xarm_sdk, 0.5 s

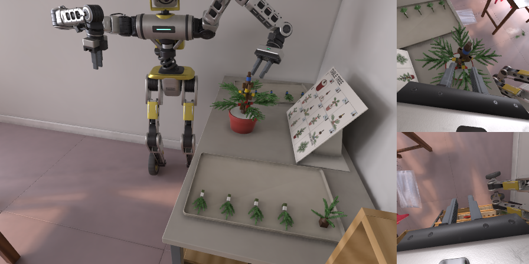R 396 -251 1051, -2 -16 -99, -99 11 0, 25. L 403 452 1035, 47 -48 -75, -72 -70 0, 36. Base. Camera 1374 242 1376, -83 -4 -56, -5 100 1
right.set_servo_cartesian([395.9, -251.4, 1050.6, 180.0, -9.4, -96.6])
right.set_gripper_position(195)
left.set_servo_cartesian([402.5, 452.3, 1035.5, -179.7, -41.7, -46.1])
left.set_gripper_position(281)
base.move(0.0, 0.0, 0.0)

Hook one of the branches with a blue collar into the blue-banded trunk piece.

right.set_servo_cartesian([395.8, -251.6, 1050.2, 179.9, -9.2, -96.6])
left.set_servo_cartesian([354.2, 464.0, 1046.7, -174.0, -36.1, -59.8])
base.move(0.0, -0.1, 0.0)
